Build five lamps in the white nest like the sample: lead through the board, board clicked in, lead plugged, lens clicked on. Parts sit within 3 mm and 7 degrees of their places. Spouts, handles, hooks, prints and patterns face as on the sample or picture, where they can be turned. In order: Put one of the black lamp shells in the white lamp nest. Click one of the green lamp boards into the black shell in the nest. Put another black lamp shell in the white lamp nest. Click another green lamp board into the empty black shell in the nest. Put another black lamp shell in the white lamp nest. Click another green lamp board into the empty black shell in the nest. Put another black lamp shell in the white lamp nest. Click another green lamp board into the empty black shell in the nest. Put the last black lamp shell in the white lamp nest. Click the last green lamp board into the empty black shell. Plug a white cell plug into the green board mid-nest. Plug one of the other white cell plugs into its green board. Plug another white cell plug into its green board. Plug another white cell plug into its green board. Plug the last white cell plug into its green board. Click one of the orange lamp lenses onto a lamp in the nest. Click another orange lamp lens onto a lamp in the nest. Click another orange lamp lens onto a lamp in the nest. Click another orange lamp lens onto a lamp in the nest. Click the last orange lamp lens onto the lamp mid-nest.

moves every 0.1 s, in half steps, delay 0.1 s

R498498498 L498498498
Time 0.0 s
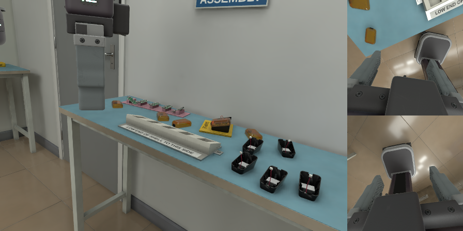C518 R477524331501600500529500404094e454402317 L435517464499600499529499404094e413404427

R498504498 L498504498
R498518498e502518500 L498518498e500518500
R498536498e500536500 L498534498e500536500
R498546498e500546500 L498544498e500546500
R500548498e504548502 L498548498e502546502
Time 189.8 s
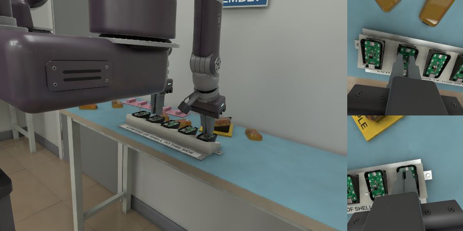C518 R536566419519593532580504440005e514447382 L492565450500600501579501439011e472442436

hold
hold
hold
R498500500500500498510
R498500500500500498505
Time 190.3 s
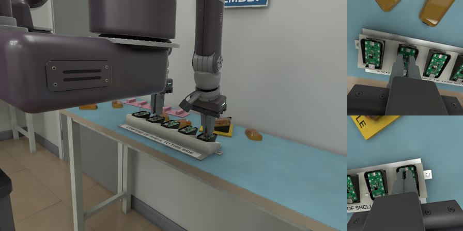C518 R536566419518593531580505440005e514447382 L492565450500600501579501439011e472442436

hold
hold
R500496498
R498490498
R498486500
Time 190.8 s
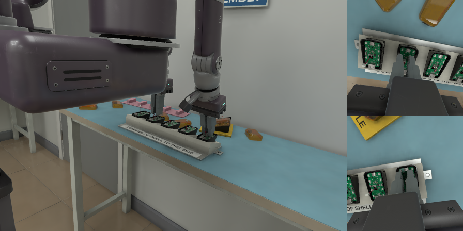C518 R536566419519593531580504440010e514446382 L492565450500600501579501439011e472442436

R498488500
hold
hold
hold
R498496500491500507504
R498496498478500514500e516490522 Le498500500
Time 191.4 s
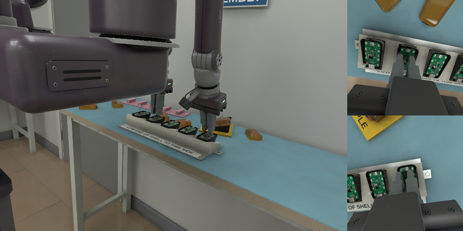C518 R536564419519593531580504440010e513445382 L492565450500600501579501439011e472442436

R498498498468500519500
R498502498463500522500
R498502498468500519500
R496500498478500514497
R496498498489500507500
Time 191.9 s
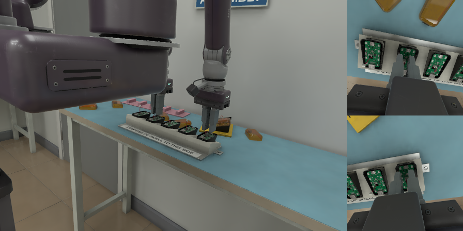C518 R536565419503600505579501439014e518446388 L492565450500600501579501439011e472442436

hold
hold
hold
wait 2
R496502496 L498504498
R495506491 L496508496498500500500
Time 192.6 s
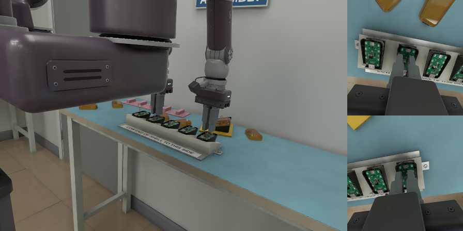C518 R536565419500600500579500439011e519446390 L492565450500600501579501439011e472442436

L496506496
hold
hold
R498498498500500500489 L498498498500500498489
hold
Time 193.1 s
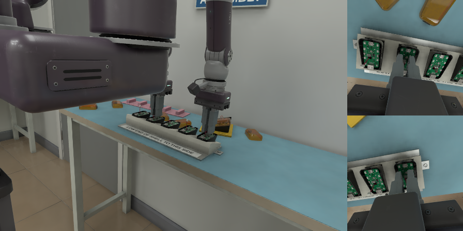C518 R535566418500600500579500439011e519447389 L491567450500600500579500439011e472443437

hold
R498498500 L498498500
L498500500
R498504500 L498504500
R498510498 L498510498
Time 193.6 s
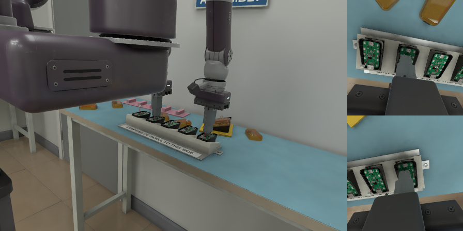C518 R535566418500600500579500439000e519447389 L491567450501600500579499439000e472443437

R498514498 L498514498
R500516498 L498516498
R500522498 L498522498
R500524498 L498526500500500502500
R498526498 L498526500
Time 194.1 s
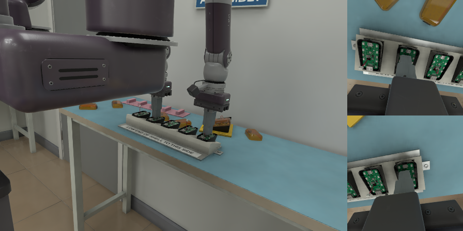C518 R535567418500600501579500439000e519448390 L491568450501600501579499439000e473444437

hold
hold
R500518498 L498518498
R500510498 L498510498
R500506498 L498506498
R498500498 L498502498
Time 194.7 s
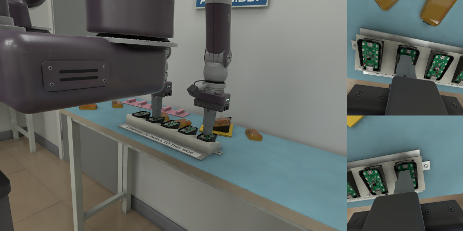C518 R535567418500600500579500439000e519448390 L491568450500600500579500439000e473444437

L498500498
R500500500500500500522 L498500500500500500522
hold
R498500498
L498500498
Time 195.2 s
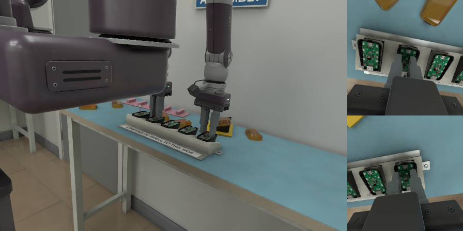C518 R535567418500600500579500439022e519448390 L491568450500600500579500439022e473444437

R498496498 L498496498
R502486502 L502484502
R505474507 L505472507
R507474511 L507472509
R507480511 L507478511
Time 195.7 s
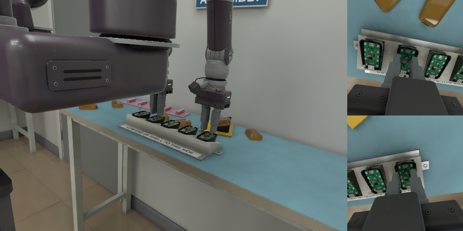C518 R536564419500600500579500439022e519446389 L492565450500600500579500439022e472442437

R505490507
R502496502
hold
hold
R498490498507500495496 L498488498505500492496
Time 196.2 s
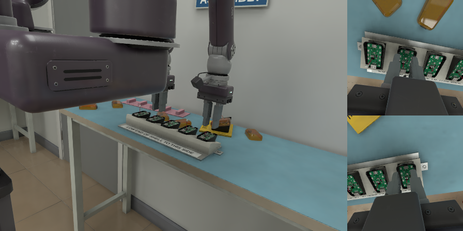C518 R537562420500600500579500439022e519445389 L493562452500600500579500439022e471440437

R496480500515500490500 L498480500510500485500
R490474503526500485500 L492474503517500476500
R483474508534500481500 L483476508523500470500
R476482514536500482500e462492458 L474484515525500468500e484486500
R472492517534500485500e474504475 L468492521525500472500e477500512
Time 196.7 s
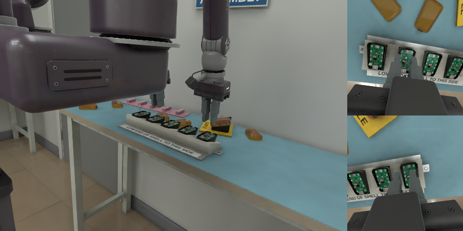C518 R535556422511597521579504439018e512439381 L491558453519597514579494439018e466434435

R466500521534500485500 L465496525527500473500
R459500526538498486500 L461500526531500473500
R459498526540498486500 L461500524535498475500
R461498522536500484500 L464498520534496479500
R470500515528500485500 L470498517530496483500
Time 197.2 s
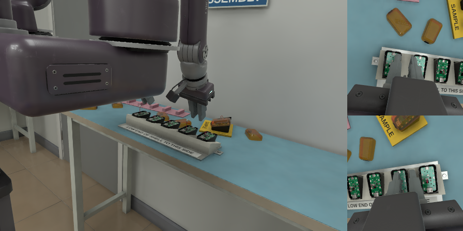C518 R527556428522585548581512442018e506442380 L483557459539585536577491437018e462439440

R481500508517500488500 L479500512521498488500
R489498505509500493500 L489500507513498495500
R496498502504500496500
hold
hold
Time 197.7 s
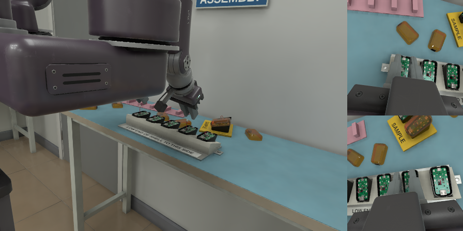C518 R522556430530574560581513444018e501446381 L478557462545574549578495437018e462446442

hold
R496502498505502490500 L496504498509500495500
R496508496512504481500e480530522 L494508495517498490500
R494510495517508472500 L493512493528496485500
R495510493520508466500 L493512493534496479500
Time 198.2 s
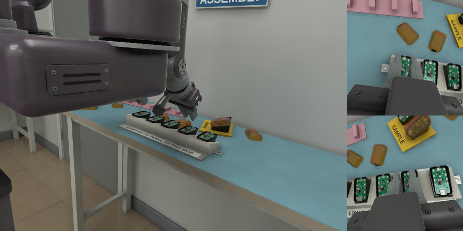C518 R522557430535570562581510443018e499449383 L478558462547570554578496437018e464451442

R495508493524508462500 L493510493539498476500
R495508493530506465500 L495510493537498476500
R495506493534502467500 L495506493535498475500
R494502495533500471500 L497502494533500475500
R496500496526500479500 L496500496526500481500
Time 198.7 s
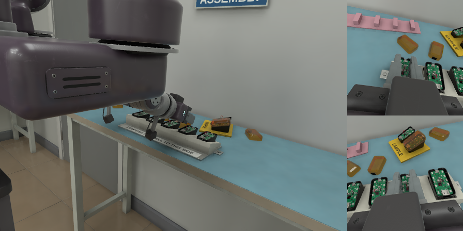C518 R520560429556539573579500439018e487469388 L476561461556539573579500439018e470478436

R496498496518500486500e484550541 L496498498518500486500e488542483
R498498498509500493500 L498498498509500493500
R498500500504500498488 L498498498502500498488
R500498500502500500500 L500498498500500500500
hold
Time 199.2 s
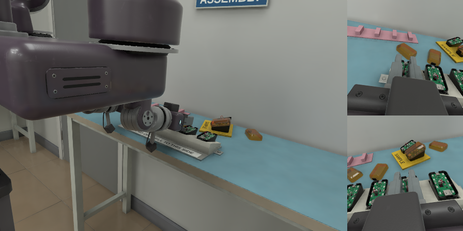C518 R520560429560522577579500439005e483480393 L476561460560523577579500439005e468488433

hold
R500500498498500502497 L498500498498500502497
R500500500489500509500 L500500498491500507500
R500500500480500516500 L500500500482500514500
R500500498471500523506 L502500500471500523506
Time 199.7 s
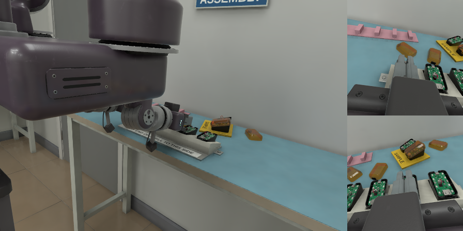C518 R520560429559526576579500439005e484478393 L476561460559526576579500439005e469486433

R500502498467498531500 L502502500463500526500
R500502500466496537500 L502502498459502528500
R500502500470494539500 L500502498459504526500
R498502500474492539500 L500502498459504524500
R498502500476490542500 L500502498459504524500
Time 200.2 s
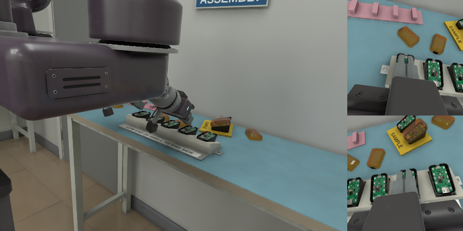C518 R520561429545561566580505441005e494457392 L476562460550560562579498438005e466463439

R498502498472492539500 L500502498459504526500
R498502498466494535500 L500502498461502528500
R498502500461496528500 L498502498462502532500
R500504498455498523500 L498502498462500534500
R498504498454500519500 L498502498464500534500
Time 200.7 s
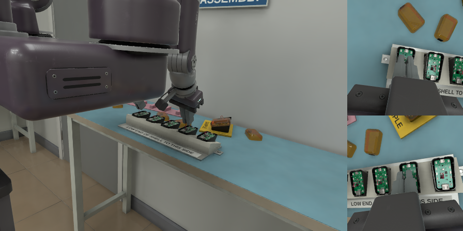C518 R520562429517587546581514443005e506444389 L476563460533588534578495437005e460443443

R498502498454500517500e516488540 L498502498466500535500e502486500
R496502498456500516500e511494529 L498502498466500533500e513496513
R496504496458500516500 L498502496469500531500
R496504496458500518500 L494504495469498529500
R497504494459500524500 L495504493465500528500
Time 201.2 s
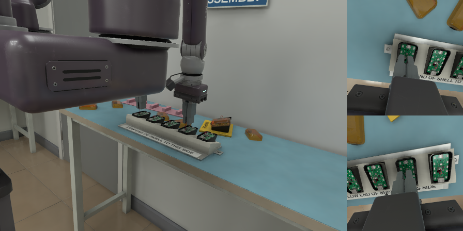C518 R520563429503600508579502439005e509443396 L476564460504600504579499438005e461439445

R495502493461500530500 L497502494461500530500
R494502495462500532500 L497502494463500530500
R496502496469500527500 L497502494469500525500
R497502494478500518500 L497502494478500516500
R497500494487500509500 L495500493487500509500
